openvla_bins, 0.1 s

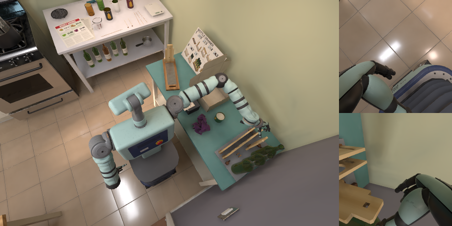R 622 132 1055, 37 85 37, 85 -48 24, 46, tips 13 -1 105, 13 79 106, 5 37 63. L -422 494 1483, 58 -17 79, 59 -58 -56, 81, tips 13 10 103, 18 -89 104, 3 -90 105. Base. Camera 2036, 4 -43 -90

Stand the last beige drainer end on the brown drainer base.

128 129 129 127 127 128 145 128 128 128 128 128 128 128 128 128 128 128 128 128 128 128 255 128 128 128 128 128 128 128 128 128 128 128 128
